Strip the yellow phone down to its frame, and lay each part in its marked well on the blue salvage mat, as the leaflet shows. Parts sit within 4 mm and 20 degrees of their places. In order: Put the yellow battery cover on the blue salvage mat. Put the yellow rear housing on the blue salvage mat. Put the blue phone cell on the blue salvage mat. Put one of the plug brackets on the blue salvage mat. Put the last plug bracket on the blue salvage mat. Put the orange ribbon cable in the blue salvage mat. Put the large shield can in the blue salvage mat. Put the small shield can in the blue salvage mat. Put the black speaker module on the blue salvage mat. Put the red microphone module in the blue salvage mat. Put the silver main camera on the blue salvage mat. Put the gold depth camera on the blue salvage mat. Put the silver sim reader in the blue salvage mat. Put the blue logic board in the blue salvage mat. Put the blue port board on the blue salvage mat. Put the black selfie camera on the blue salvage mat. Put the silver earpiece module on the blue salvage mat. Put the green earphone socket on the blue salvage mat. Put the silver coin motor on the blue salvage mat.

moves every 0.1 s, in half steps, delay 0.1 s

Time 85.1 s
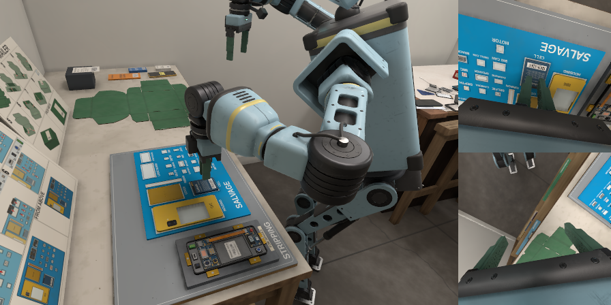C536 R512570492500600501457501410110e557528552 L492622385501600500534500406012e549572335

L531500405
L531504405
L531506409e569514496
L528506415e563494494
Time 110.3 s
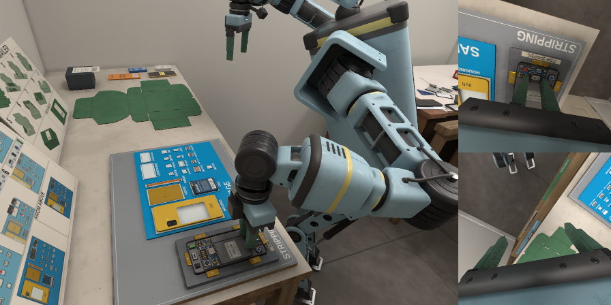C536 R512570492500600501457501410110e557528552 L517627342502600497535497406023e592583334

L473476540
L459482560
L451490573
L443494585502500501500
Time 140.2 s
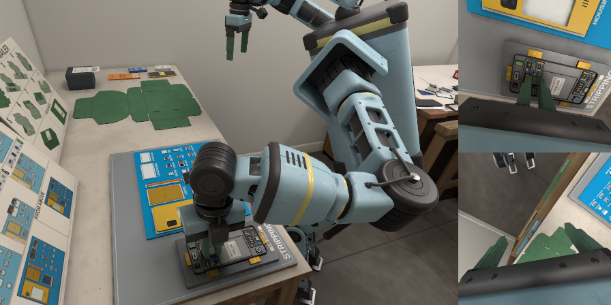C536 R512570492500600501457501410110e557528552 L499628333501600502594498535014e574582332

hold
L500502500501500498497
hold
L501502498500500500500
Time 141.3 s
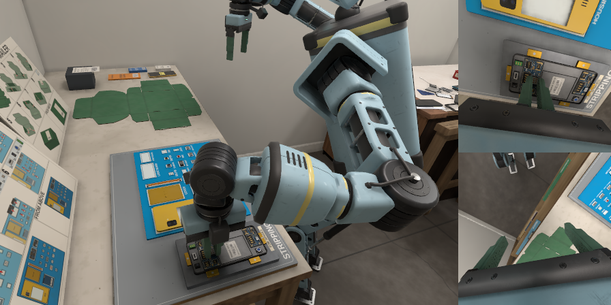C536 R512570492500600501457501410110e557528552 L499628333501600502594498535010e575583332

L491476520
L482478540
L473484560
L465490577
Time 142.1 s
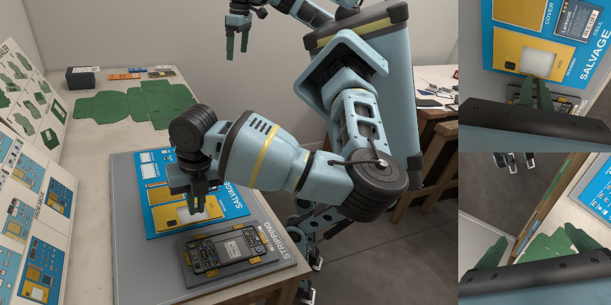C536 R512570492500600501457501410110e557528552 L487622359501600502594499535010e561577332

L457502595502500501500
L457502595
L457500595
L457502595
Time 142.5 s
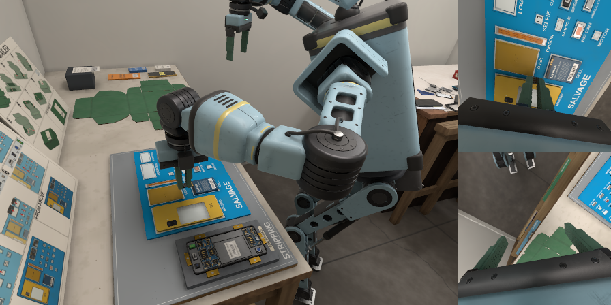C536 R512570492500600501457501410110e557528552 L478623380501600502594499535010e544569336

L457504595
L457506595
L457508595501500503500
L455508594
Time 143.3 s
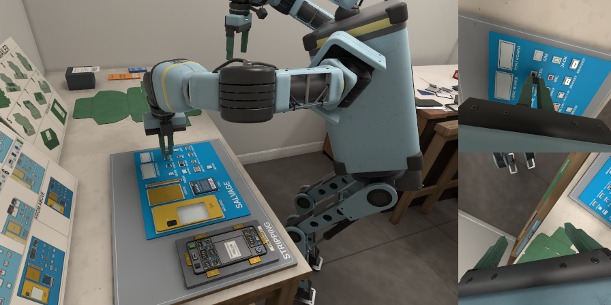C536 R512570492500600501457501410110e557528552 L460626417500600502594500535010e511551361

L484516537
L490512522
L494508510
hold
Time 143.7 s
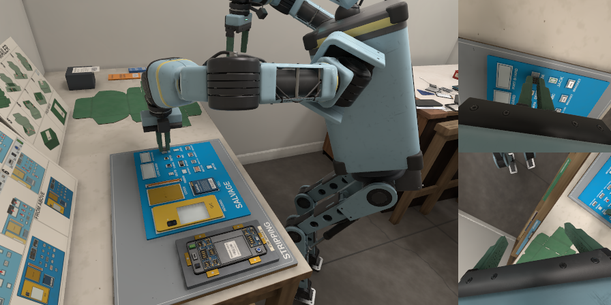C536 R512570492500600501457501410110e557528552 L456629426499600502594500535010e505551370

hold
hold
L500508500
L501516498
L501512498
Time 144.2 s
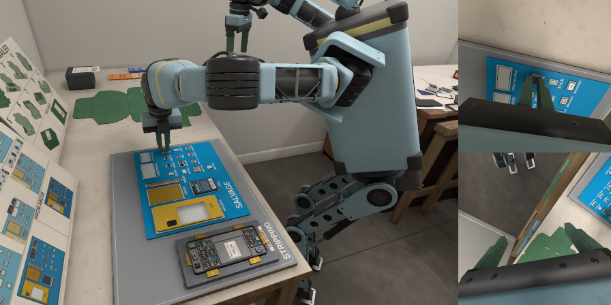C536 R512570492500600501457501410110e557528552 L456630427499600502594500534010e505551370

hold
hold
L500500500500500500505
hold
hold
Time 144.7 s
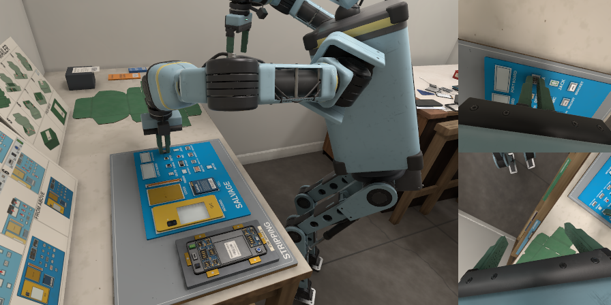C536 R512570492500600501457501410110e557528552 L456631427499600502594500534013e505551370

hold
L500494500
L500482500
L504476489498500499500
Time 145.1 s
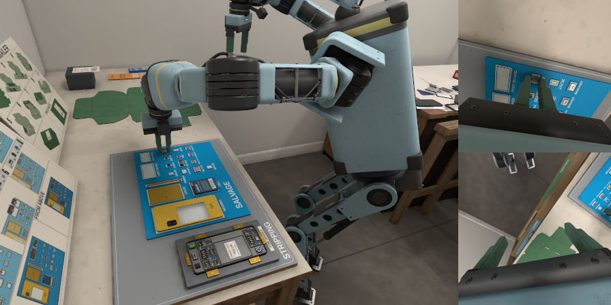C536 R512570492500600501457501410110e557528552 L456631426499600502594500534015e505551370

L512476470497500498500
L523480448492500498521
L530484427489500496500
L535486414489498496500e542516443
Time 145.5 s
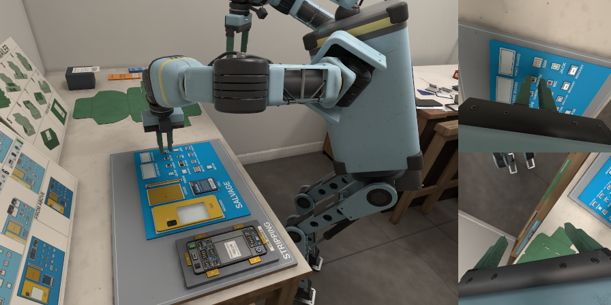C536 R512570492500600501457501410110e557528552 L460625418500600498594500535022e508549365

L540488405488498493500
L542492402486500492500
L542492402485500494500
L542494402487500495500
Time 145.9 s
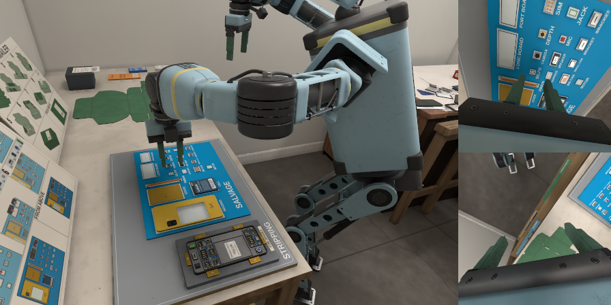C536 R512570492500600501457501410110e557528552 L469623398505599489594499535036e519553353

L541494399487500495500
L541496399485500494500
L541498399486500492500
L541500399486500492500
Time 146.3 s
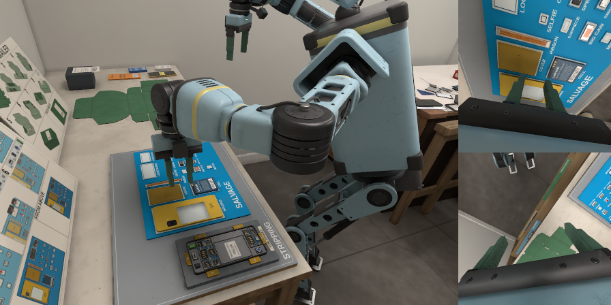C536 R512570492500600501457501410110e557528552 L477622379508598481593499536036e532561342

L543500400485498494500
L542500402485498494500e559536478
L540502401485500494500e559528481
L539504403485500494500e557524484
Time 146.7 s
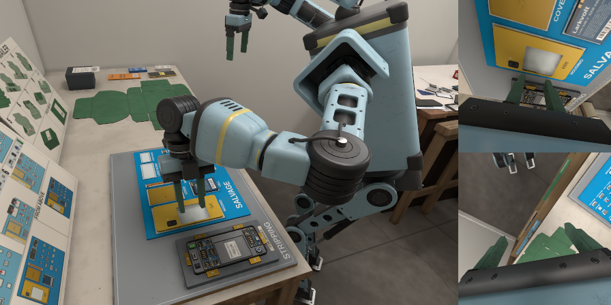C536 R512570492500600501457501410110e557528552 L487622354514594470593498537036e546571335

L536506408487500495500e551512488
L532506419489500496500e543502490
L526508434490500497500
L519510451492500498500
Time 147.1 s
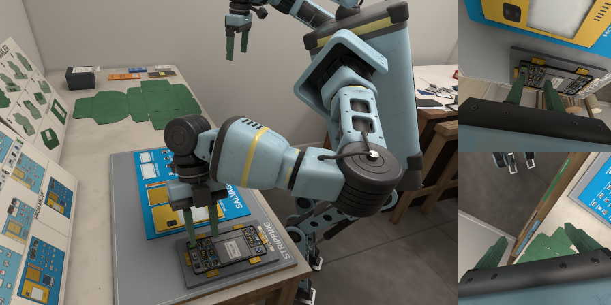C536 R512570492500600501457501410110e557528552 L495623335517591462593498537036e558574332

L513512468495500497500
L507510483497500498500
L501504494
hold
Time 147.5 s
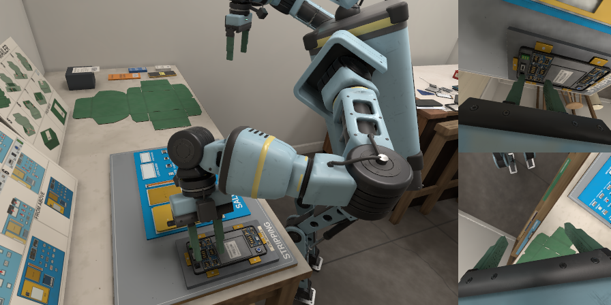C536 R512570492500600501457501410110e557528552 L498625329519589459593497537036e562575332

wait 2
L500504500
L500508500
L500514500500498500500
L500518500
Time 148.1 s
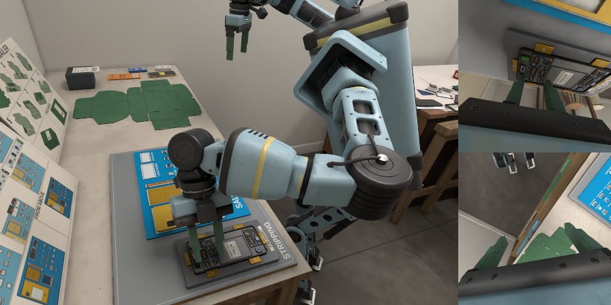C536 R512570492500600501457501410110e557528552 L498626329519589459593497537036e562575332

L500512500
hold
hold
L500504500500500500491
hold
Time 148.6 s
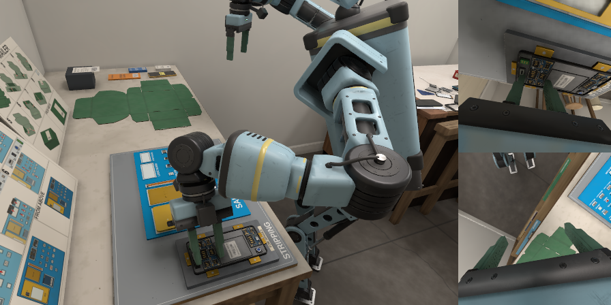C536 R512570492500600501457501410110e557528552 L498628329519589459593497538036e561575332

hold
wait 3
L500506500502500501505
hold
hold
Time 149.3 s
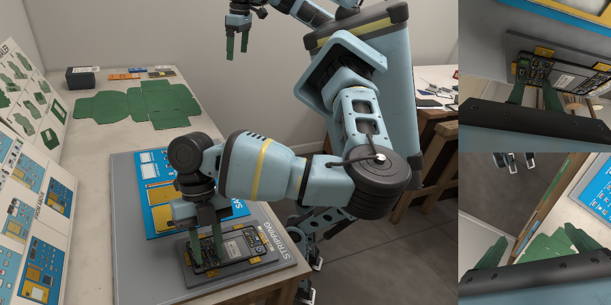C536 R512570492500600501457501410110e557528552 L498628329519589459593497537032e561575332

hold
hold
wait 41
L500502500
L502500501
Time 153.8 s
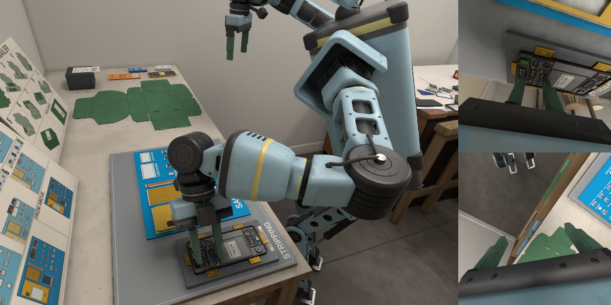C536 R512570492500600501457501410110e557528552 L498628329519589459593497537032e561575332

L502498501
L502496501
L502494501
L500494500
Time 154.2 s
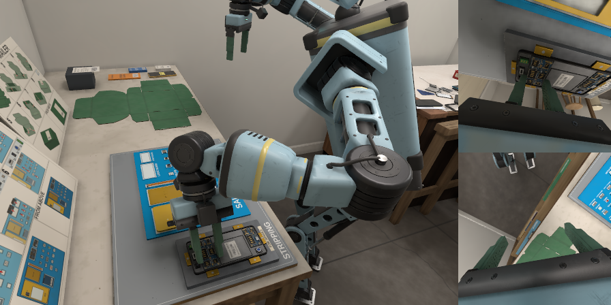C536 R512570492500600501457501410110e557528552 L498627329519589459593497537031e562575332

L498492499
L500490500
hold
L500498500
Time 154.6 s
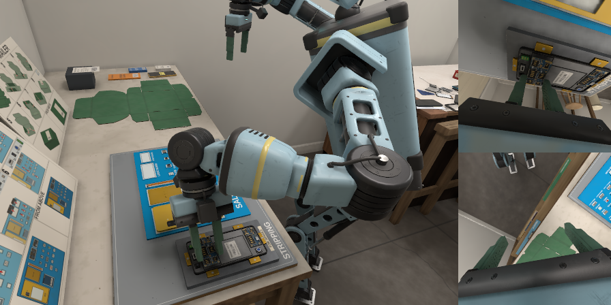C536 R512570492500600501457501410110e557528552 L498625329519589459593497537031e562575332

hold
hold
L488488516
L475478536
L460478558
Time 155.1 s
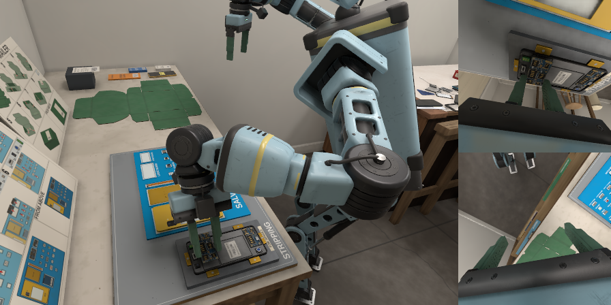C536 R512570492500600501457501410110e557528552 L497624331519590460593497537031e561575332

L451486573
L444492583499500502500
L441496588
L439498592
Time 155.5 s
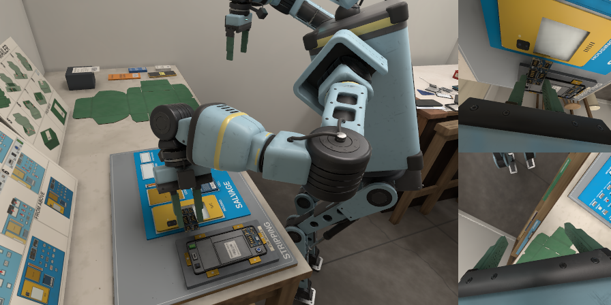C536 R512570492500600501457501410110e557528552 L485621348518589459593498537031e546569335

L438500593
L439504592
Re500500500 L439506592e417464565
L439508592501500503500e420474572
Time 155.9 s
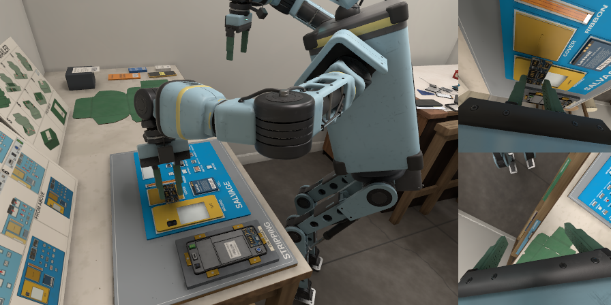C536 R512570492500600501457501410110e557528552 L471621368518589458593499537031e526558346

L440510590
L443510585
L447514578
L456516565
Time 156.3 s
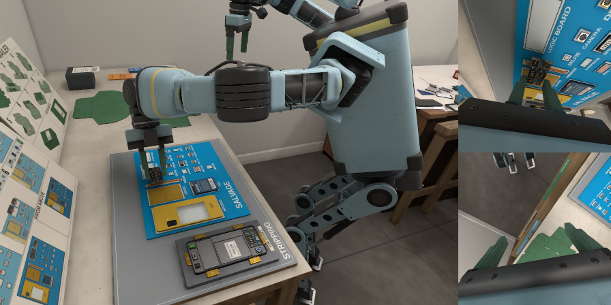C536 R512570492500600501457501410110e557528552 L458624388517589458593499537031e509553363

L466516552
L476514535
L485514522
L492510509
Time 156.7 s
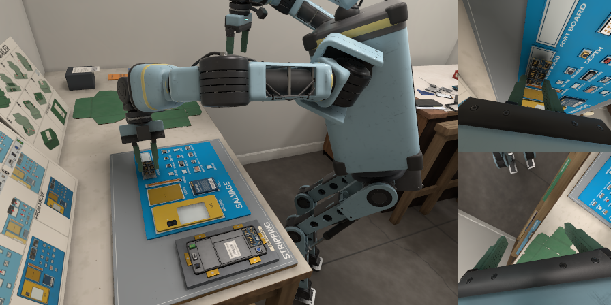C536 R512570492500600501457501410110e557528552 L451627398517589458593500537031e501553377

hold
hold
hold
hold
L501508498499500502500e498496503
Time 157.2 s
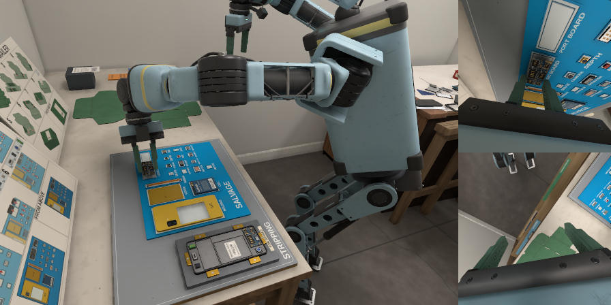C536 R512570492500600501457501410110e557528552 L451628398517590459593500537031e500553378

L503516499e501492503
hold
L500504500
hold
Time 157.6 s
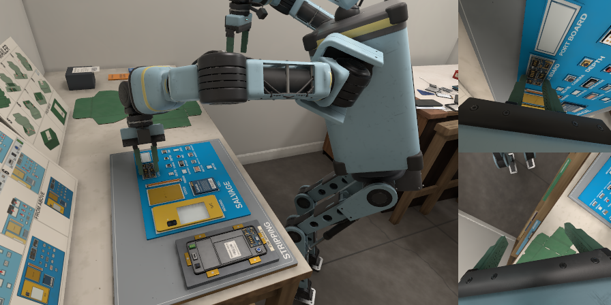C536 R512570492500600501457501410110e557528552 L451630398516589458593501537031e500552379

hold
L500500500500500500510
L500500500500500500506
hold
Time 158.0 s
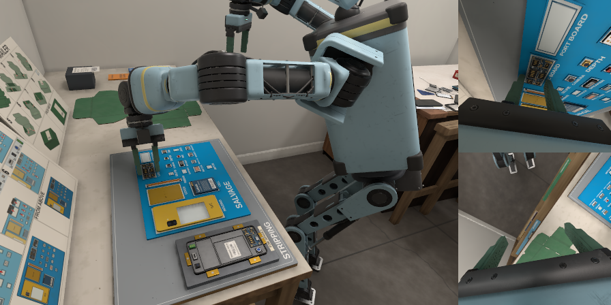C536 R512570492500600501457501410110e557528552 L451630398516589458593501537042e500552379

hold
L500498500
L500488500
L502478497500502500500
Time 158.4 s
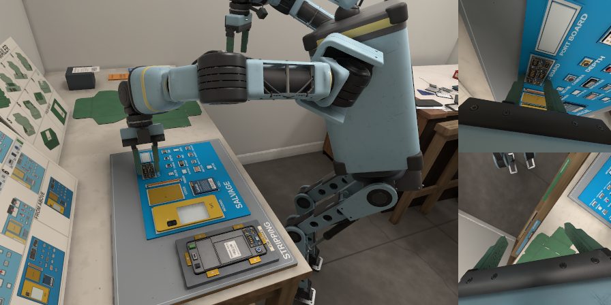C536 R512570492500600501457501410110e557528552 L451630398516589458593501537037e500552379

L513476489504514498500
L528478479509526496477
L542482466513530494500
L553486459513532494500
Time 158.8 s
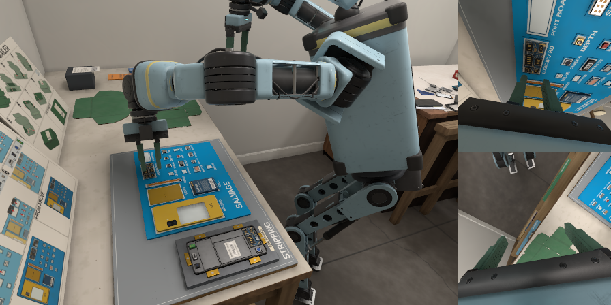C536 R512570492500600501457501410110e557528552 L455625395512591461597497525022e504550373

L561490454513534494500
L566492453513536494500
L567494451514536492500
L568496449514536492500
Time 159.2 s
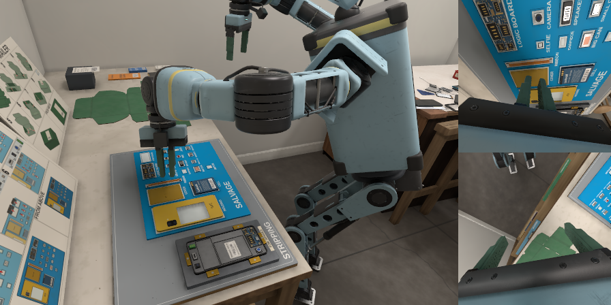C536 R512570492500600501457501410110e557528552 L467623386508594467600492501014e517552354

L566496448513534494500
L566496448513534494500e592568444
L567498451513536494500e595564455
L567500451513536494500
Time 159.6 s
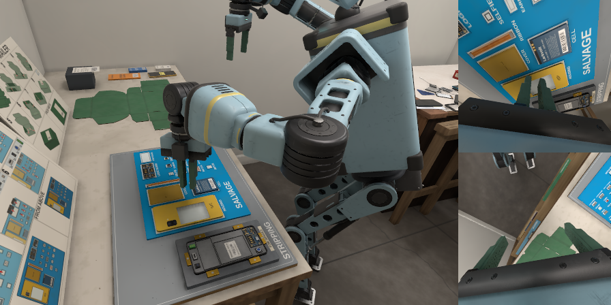C536 R512570492500600501457501410110e557528552 L483621374505597477595488470014e537565339

L566502448514534492500
L565502450514534492500e596546481
L567502451513536494500e594516484
L567502451511536493500e593496486
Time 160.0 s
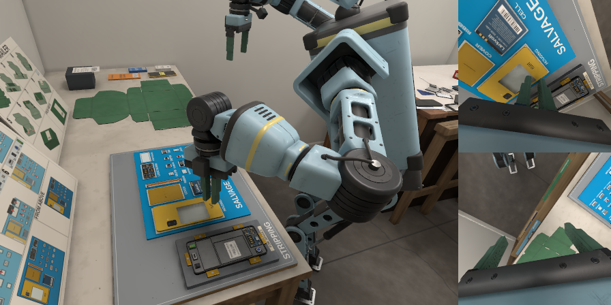C536 R512570492500600501457501410110e557528552 L496622364505599485585488448014e559578333

L567502451511536493500e590488491
L565504450513536494500e588496499
L562506452514534492500e580506504
L556508458513534494500e567506508
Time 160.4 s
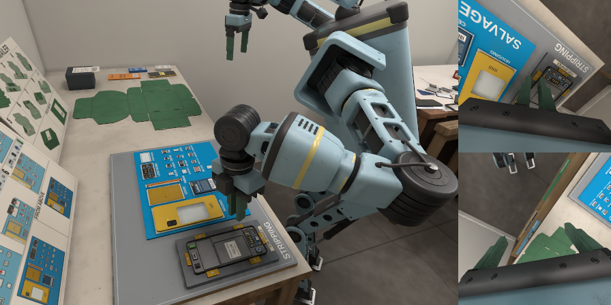C536 R512570492500600501457501410110e557528552 L513622352507600494564491424014e579577331

L548512465513532494500
L537510471512530495500
L525512480510530494500
L516512488508526493500
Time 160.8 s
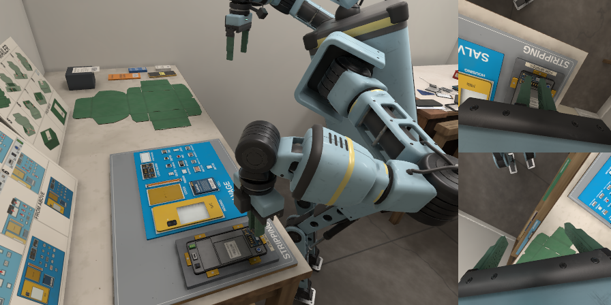C536 R512570492500600501457501410110e557528552 L522624345510599501546496411014e592579333

L505508496505514496500
hold
L500500500
L500500500500500500500
L500502500
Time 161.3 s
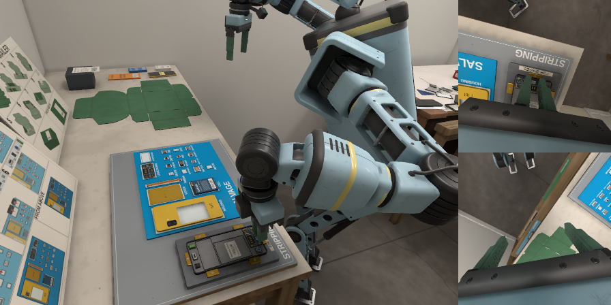C536 R512570492500600501457501410110e557528552 L524626344514599504535499406014e593578333

L500510500
L502518501500502500500
L502514501
L500506500
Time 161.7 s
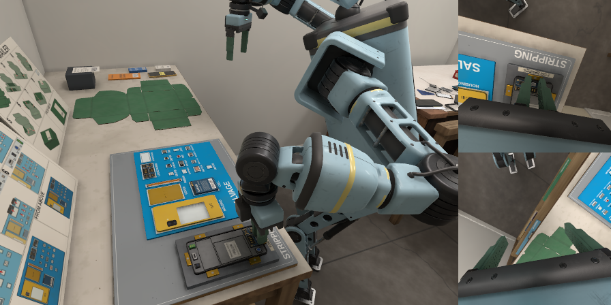C536 R512570492500600501457501410110e557528552 L524628344514599504534499406014e593579333

hold
L500502500500500500492
hold
hold
hold
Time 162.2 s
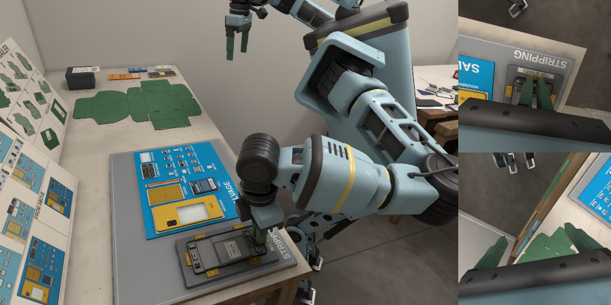C536 R512570492500600501457501410110e557528552 L525628344514599504534499406009e593579333

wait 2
L500490500
L496478502
L482476515
L468480532
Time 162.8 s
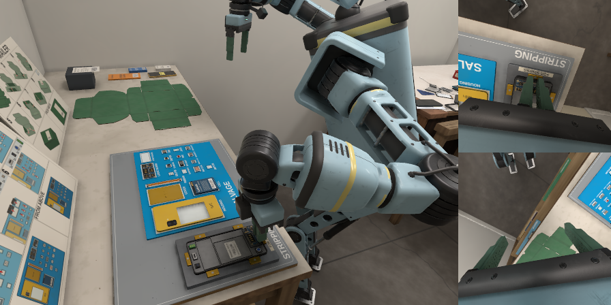C536 R512570492500600501457501410110e557528552 L524627344514599504534499406008e593579333

L452484548
L439488559
L429492568
L424496572
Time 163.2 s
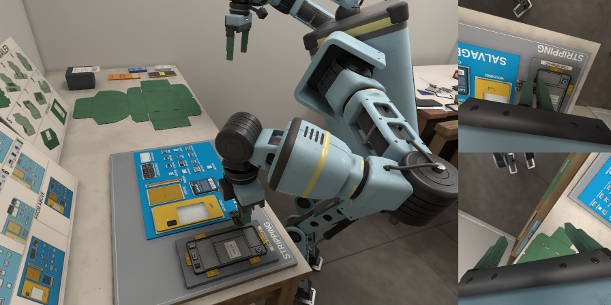C536 R512570492500600501457501410110e557528552 L514622354514599504534499406008e580577331

L422498576
L424498577
L422500576
L422502576
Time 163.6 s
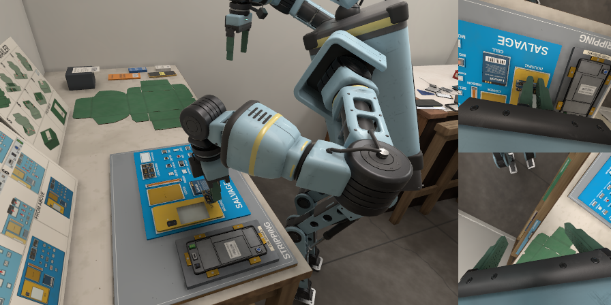C536 R512570492500600501457501410110e557528552 L497622370514599503534498406008e557572332

L422502576
L422504576
L422504576
L422506576e412466562
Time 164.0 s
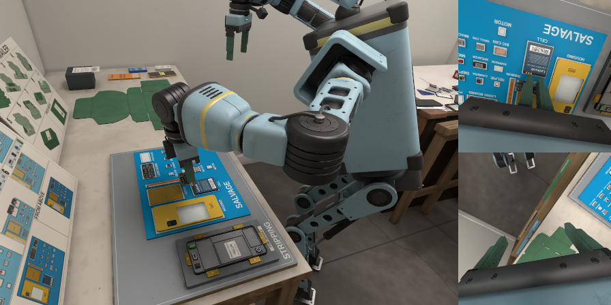C536 R512570492500600501457501410110e557528552 L482622384514599503534498406008e535563340

Re499504502 L422508576e416476567
L422508576
L427510571
L436514565e439480575
